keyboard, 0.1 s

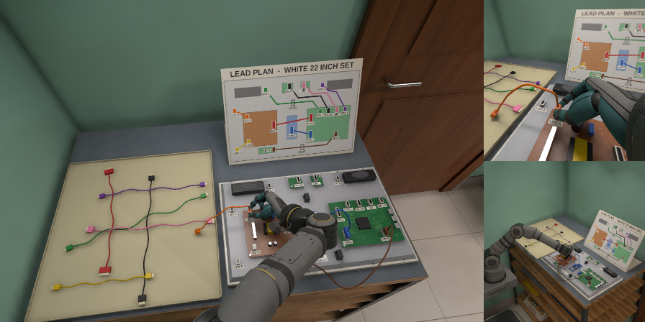R 28 696 341, -69 73 2, -4 -5 100, 2, tips 13 29 104, 13 49 105, 5 38 53. Base. Camera 1601, 0 81 59, 100 0 0

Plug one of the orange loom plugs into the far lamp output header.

> f1 x1
